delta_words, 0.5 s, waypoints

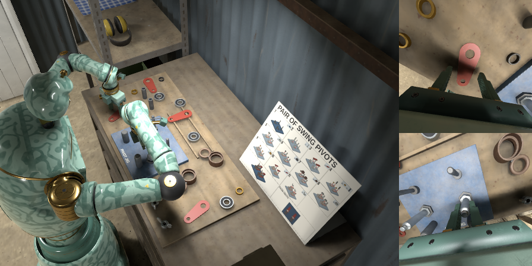R -204 1128 906, 12 99 5, 39 0 -92, 19. L -380 1188 1171, -1 100 0, 78 0 -62, 60. Base. Camera 1233, -1 75 66, 100 1 0

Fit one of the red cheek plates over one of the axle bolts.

R down 14 cw 1 close 19 L down 18 tipaway 0 B500500500
